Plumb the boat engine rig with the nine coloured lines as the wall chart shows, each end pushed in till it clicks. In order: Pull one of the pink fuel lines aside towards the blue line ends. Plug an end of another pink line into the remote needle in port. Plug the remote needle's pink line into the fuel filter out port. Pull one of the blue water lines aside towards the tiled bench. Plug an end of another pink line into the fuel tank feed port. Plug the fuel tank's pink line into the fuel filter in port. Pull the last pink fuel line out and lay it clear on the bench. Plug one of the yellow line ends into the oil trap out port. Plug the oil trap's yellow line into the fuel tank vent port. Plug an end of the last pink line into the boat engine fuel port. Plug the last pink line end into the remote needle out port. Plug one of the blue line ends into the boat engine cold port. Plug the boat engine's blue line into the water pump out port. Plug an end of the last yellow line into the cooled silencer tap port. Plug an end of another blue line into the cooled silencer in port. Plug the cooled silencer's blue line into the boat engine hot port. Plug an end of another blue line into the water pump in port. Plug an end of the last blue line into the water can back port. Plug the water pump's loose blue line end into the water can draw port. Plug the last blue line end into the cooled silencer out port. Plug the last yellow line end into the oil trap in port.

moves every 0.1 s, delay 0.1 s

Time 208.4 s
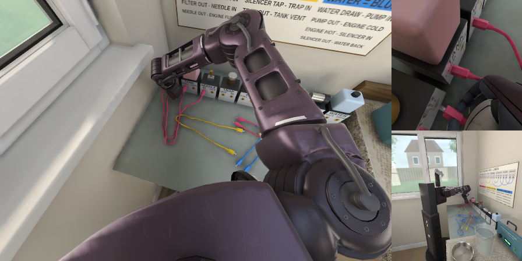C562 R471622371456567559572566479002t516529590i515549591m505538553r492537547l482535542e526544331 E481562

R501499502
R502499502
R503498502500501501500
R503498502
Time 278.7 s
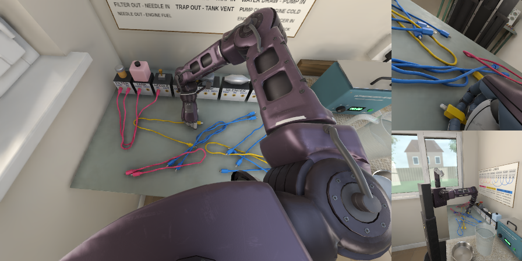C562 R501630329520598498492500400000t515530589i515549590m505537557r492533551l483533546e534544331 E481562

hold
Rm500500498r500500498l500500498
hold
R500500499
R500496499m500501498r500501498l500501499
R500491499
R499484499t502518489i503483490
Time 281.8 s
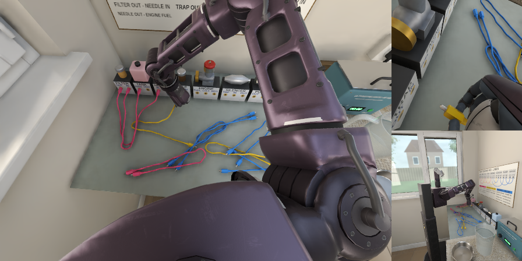C562 R479615349461586532585547477001t515530590i515549591m505537553r491536547l482535543e528528329 E481562

R491523510502480507500t504521485i505480486e517531507
R495512505501489504500e510516503
Rt503519488i504482488e504505501
Rt502515492i503486492m500501499l500501500
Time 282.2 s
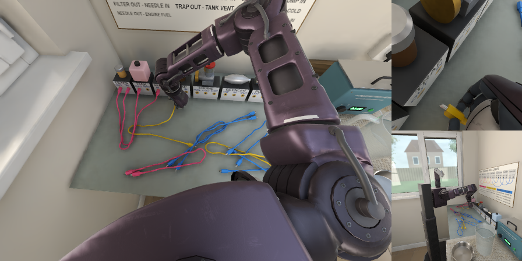C562 R477621352450583525585553494000t515530589i515549591m505537553r491536547l482535543e532537331 E481562

Rt501510495i502490495l500501499
R501500501
R501501508498499501500i502490495
R501502516496498501500l500499501
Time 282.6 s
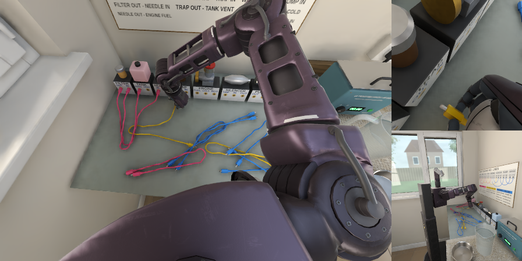C562 R477621353450583524585553493002t515529590i516549591m505538552r491536547l481536542e532537331 E481562

R501502517
R501500514
R500499508499500500500
R499498505499501500500
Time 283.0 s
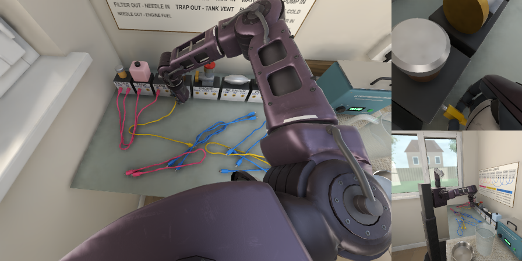C562 R477622359449584520584553493002t515529590i516549591m505538552r491537547l481535543e533540331 E481562

R499498503
Rt502513493i502488494m500499501
Rt503515491i503486492
Rt503517490i503484490
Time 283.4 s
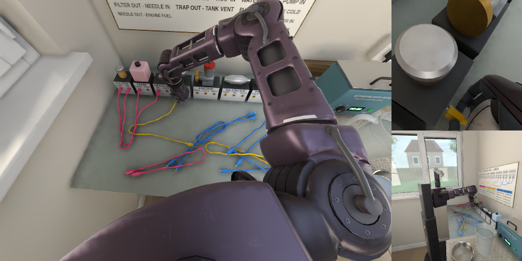C562 R477622360449584520584553491001t514530590i515549591m505538553r491537547l481535543e532540331 E481562

Rt504519488i504482488
R500499502t504522486i505480486
R500499504500501500500t504521486
R500499505499502500500
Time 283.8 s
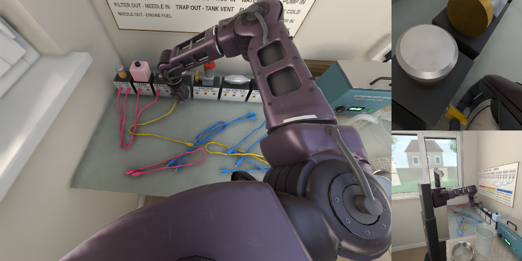C562 R477622360449584520584553491000t514530590i515549591m505537553r491537547l481535543e532540331 E481562

R500498506499503500500
R500498508499503500500
R500498510
R500499509503502500500
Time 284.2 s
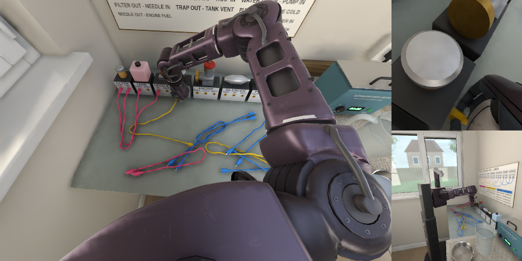C562 R477621362450584520584553487000t514531590i515550591m505537553r491537547l481535543e532541332 E481562

R500500504509504499500
R500499503513507498500
R500499503514509498500e494500500
R500499503514509498500
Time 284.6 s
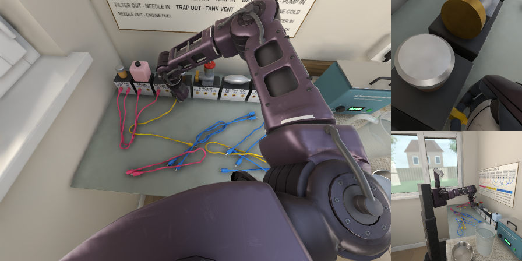C562 R478622363454581536584553488000t513531589i515550592m505537553r491537547l481535543e530540332 E481562

R500499503515509498500
R500499504512507498500
R500499504507504499500
hold
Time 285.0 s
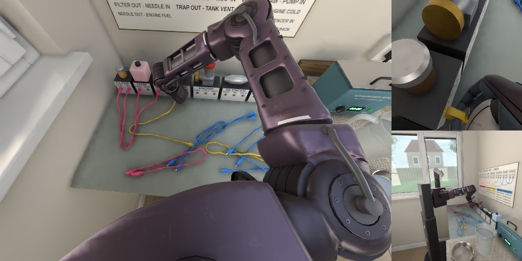C562 R478621363459576551584553488000t514531589i515550592m505537553r491537547l481535543e527540331 E481562

hold
R500499501t505515491i504483489
R500500500t501505497i501493497
R500500500t500499500i500501500
R500498499t500497500i500503500
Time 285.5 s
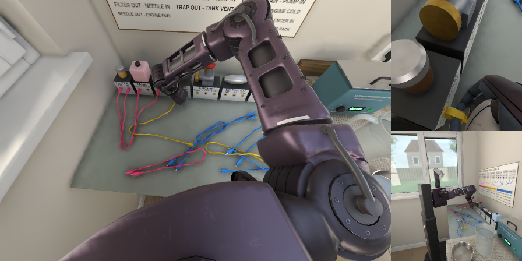C562 R477622363459575552584553488001t514530589i515550592m505537553r491537547l481535543e527540331 E481562

R502492494t500497500i500504500
R505485488500502500500
R506481479499510498500
R505482472498519495500t500499500m500499503r500499502l501499502e488484496
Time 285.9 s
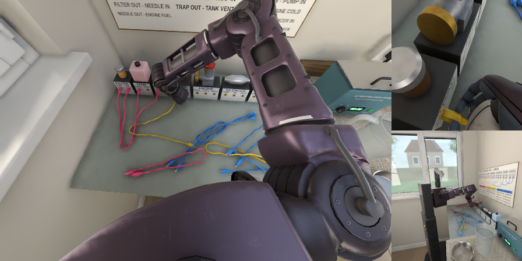C562 R479618360461575553583553486007t514527589i515554592m505537553r491537547l481535543e529536330 E481562

R503487469497527493500t501498501m500499506r500499503l500499503e475485494
R503490468496532492500m500499506r500498506l501498503e469486492
R503493469495535492500m500500505r500499504l501499504e472493493
R503494469493536492500m500500504r500501503e478497494
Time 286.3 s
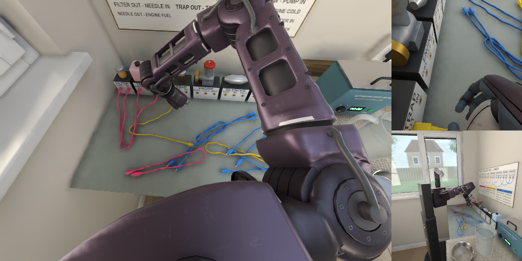C562 R481613350484580558579546459008t514525590i515554592m505536558r491535550l481533545e521531328 E481562

R503496470492536493500r500500502l500500503e482499495
R503497471492535495500e484497495
R503498471492535496500e492498497
R503499471491535497500r500500501e500501500
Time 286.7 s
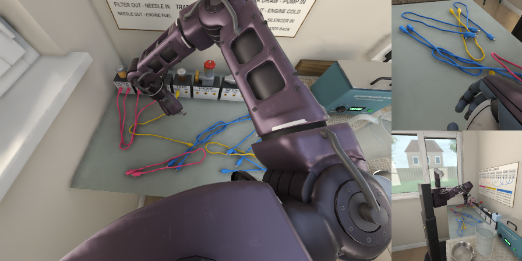C562 R484612337522585547548532418008t514525590i515554592m505536562r492535554l482533549e513529326 E481562

R504500472490535498500r500500501
R505501472490534499500
R506504472490534500500r500499501
R506507472491534501500
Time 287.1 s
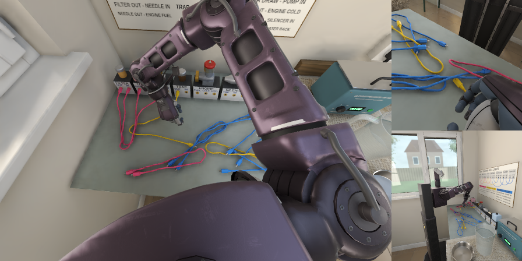C562 R487612326540589524510521403008t514525590i515554592m505536562r492535555l482533550e516531327 E481562

R507510473491535502500
R507512473491535504500
R508513473492535505500e550520506
R508513474493532505500e555527503
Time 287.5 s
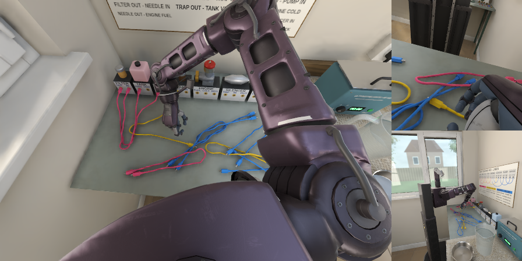C562 R489616315541591492463509407008t514525590i515554592m505536562r492534556l482533550e529536330 E481562

R505508482495521504500e540520500
R501503492498509502500e518509499
R498500498
hold
